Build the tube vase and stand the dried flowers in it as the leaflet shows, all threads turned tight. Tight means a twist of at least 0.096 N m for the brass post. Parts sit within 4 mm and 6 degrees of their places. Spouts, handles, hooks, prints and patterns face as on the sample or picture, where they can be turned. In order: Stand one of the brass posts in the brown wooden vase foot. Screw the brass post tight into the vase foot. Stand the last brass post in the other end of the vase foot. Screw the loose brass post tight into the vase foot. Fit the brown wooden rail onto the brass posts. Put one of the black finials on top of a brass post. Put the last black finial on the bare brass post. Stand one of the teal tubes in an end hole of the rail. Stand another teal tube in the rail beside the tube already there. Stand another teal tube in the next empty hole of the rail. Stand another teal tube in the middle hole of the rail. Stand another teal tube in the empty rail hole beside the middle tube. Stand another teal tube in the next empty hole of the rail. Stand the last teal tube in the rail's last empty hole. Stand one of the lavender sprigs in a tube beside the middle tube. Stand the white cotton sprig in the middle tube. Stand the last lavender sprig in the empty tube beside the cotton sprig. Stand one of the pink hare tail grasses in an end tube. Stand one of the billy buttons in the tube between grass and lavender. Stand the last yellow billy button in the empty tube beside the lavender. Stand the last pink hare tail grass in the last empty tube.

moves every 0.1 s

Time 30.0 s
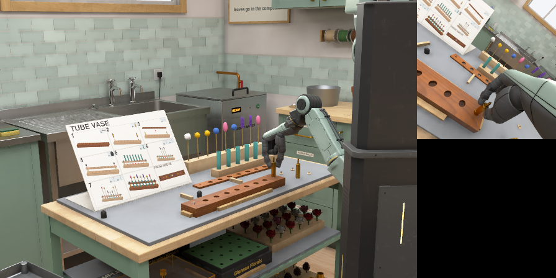C513 R557625700496600500430497572000t507544648i533562649m508554584r487550575e615621621

Rt512508499i495491497
Ri496492497
Rt512508499i496492497
Rt512509498i495492496
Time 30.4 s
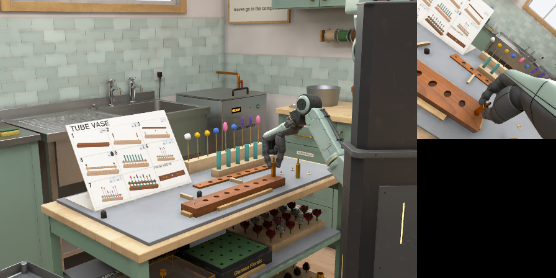C513 R557625700496600500430497572000t510542649i531564650m508554584r487550575e615621621

R500501500t512510496i495491495
Rt512511496i495490495
Rt512512495i496489495
Rt512513496
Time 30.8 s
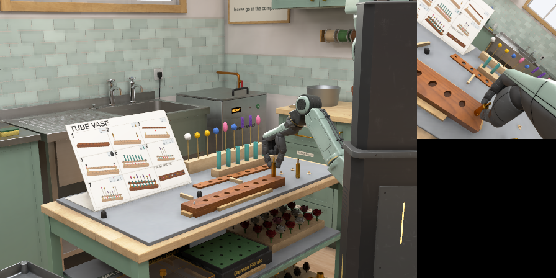C513 R557625700496600500430497572003t515539648i524568650m508554584r487550575e615621621

hold
Rt504500500i498501500
Rt502497499i499504500
Rt501496499i499505500
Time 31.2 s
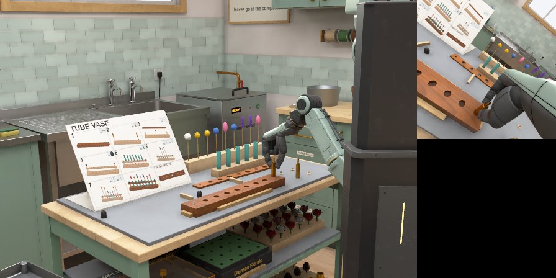C513 R557625700496600500430497572007t520536648i521571650m508554584r487550575e615621621

Rt497497500i502503500
Rt491500500i508500500
Rt487505500i512496500
Rt488508500i512493500
